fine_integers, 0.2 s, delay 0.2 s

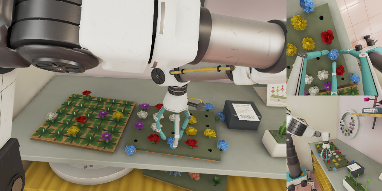R 372 -385 45, 0 0 -100, -60 80 0, 46, tips 0 -30 200, 26 15 200, -26 15 200. Base. Camera -250 -329 604, 85 7 -52, 9 -100 1
37191,-38474,4536,9920,-29765,-33,4640,0,-2972,19973,2561,1472,19977,-2562,1471,19977,0,0,0

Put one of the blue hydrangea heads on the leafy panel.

37158,-38439,4106,9925,-29787,-28,4160,0,-2672,19923,2311,1322,19927,-2312,1321,19927,2,17,0
